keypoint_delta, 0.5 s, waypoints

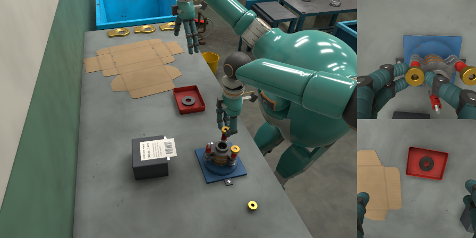R 17 443 874, 0 100 0, 41 0 -91, 126, tips 0 -75 146, 12 74 147, -12 74 147. L 146 590 559, -1 100 0, 21 0 -98, 20, tips 0 18 146, 12 -19 147, -12 -18 147. Base. Camera 715, -1 70 72, 100 1 0

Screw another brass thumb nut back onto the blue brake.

R500500500 L498501501474499525525499473t500477489i500518493m500519492 B500500500
